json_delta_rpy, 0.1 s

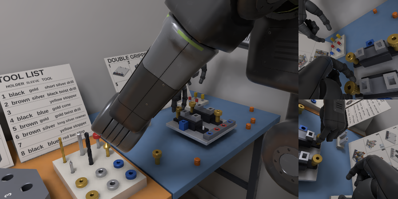R 535 -136 152, 0 0 -100, 25 97 0, 21, tips 15 22 124, 15 73 125, 6 44 74, -10 40 66, -22 39 60. L 443 16 97, 2 0 -100, -53 85 -1, 6, tips 4 -31 124, 27 -59 125, 7 -45 69, -10 -42 62, -21 -40 56. Base. Camera -187 456 425, 84 -42 -36, -46 -88 -4

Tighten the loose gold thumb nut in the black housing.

{"left": {"grip": 0.00, "thumb": {"thumb_x": -10.7, "thumb_y": 18.0, "thumb_z": 3.7}, "index": {"index_x": 7.4, "index_y": -15.0, "index_z": 6.7}}}
